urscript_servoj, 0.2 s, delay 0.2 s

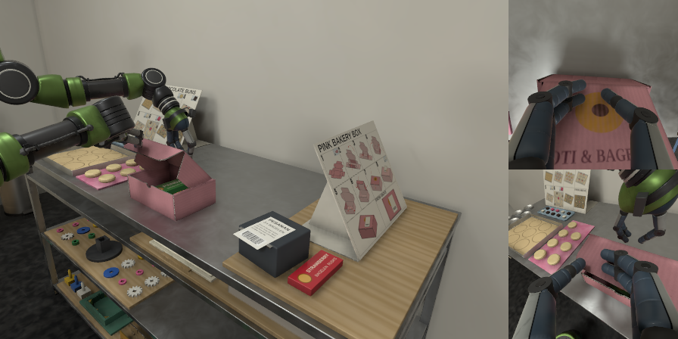R joints -18 -5 103 64 -73 36, 515 73 205, 65 59 -48, 67 -74 -1, 22, tips 0 -20 146, 12 19 147, -12 19 147. L joints -8 28 65 42 -73 98, 684 67 132, 18 -5 -98, 16 -98 8, 22, tips 0 20 146, 12 -19 146, -12 -19 146. Torso joints 747. Base. Camera 190 -832 463, 62 70 -35, 76 -65 2
servoj([-0.3176, -0.0787, 1.7906, 1.1256, -1.2669, 0.6254]) # right
rq_move(211) # right
set_thumb([0.000, -0.020, 0.146]) # right
set_index([0.012, 0.019, 0.147]) # right
set_middle([-0.012, 0.019, 0.147]) # right
servoj([-0.1312, 0.4894, 1.1350, 0.7258, -1.2722, 1.7110]) # left
rq_move(211) # left
set_thumb([0.000, 0.020, 0.146]) # left
set_index([0.012, -0.019, 0.146]) # left
set_middle([-0.012, -0.019, 0.146]) # left
set_torso([0.747])
set_base([0.000, 0.000, 0.0000])

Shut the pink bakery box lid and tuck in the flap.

servoj([-0.2907, -0.1118, 1.6306, 1.3198, -1.1871, 0.2738]) # right
rq_move(210) # right
servoj([-0.1386, 0.4626, 1.1560, 0.7299, -1.2587, 1.7192]) # left
rq_move(212) # left
set_base([0.000, 0.000, 0.0001])
